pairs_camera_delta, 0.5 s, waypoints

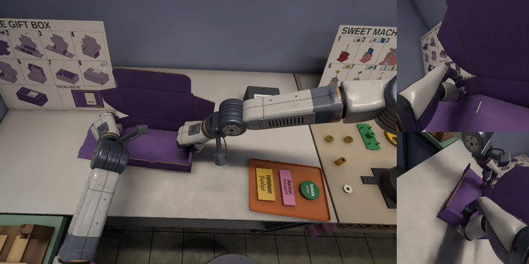R -27 61 647, -2 49 87, -99 -12 4, 4, tips 15 32 123, 22 52 121, 6 52 121, -10 45 56, -22 41 51. L -271 -22 683, -3 4 100, 57 82 -1, 0, tips 15 -51 121, 23 -61 124, 6 -66 124, -10 -43 56, -22 -42 51. Camera 631, 3 -50 -87

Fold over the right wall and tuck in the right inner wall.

R: position x=+0 y=+7 z=+14 rotation rx=-1.3 ry=+1.8 rz=+0.0 grip=-4 thumb thumb_x=+4 thumb_y=+31 thumb_z=-14 index index_x=-1 index_y=-5 index_z=-2 middle middle_x=-1 middle_y=-4 middle_z=-2 ring ring_x=+0 ring_y=-1 ring_z=+0 little little_x=+1 little_y=+0 little_z=+1 | L: position x=-1 y=+3 z=+7 rotation rx=-0.6 ry=+0.0 rz=-0.3 thumb thumb_x=+5 thumb_y=-17 thumb_z=-9 index index_x=-2 index_y=+17 index_z=-7 middle middle_x=+0 middle_y=+13 middle_z=-5 ring ring_x=+0 ring_y=+1 ring_z=+0 little little_x=+1 little_y=+1 little_z=+0
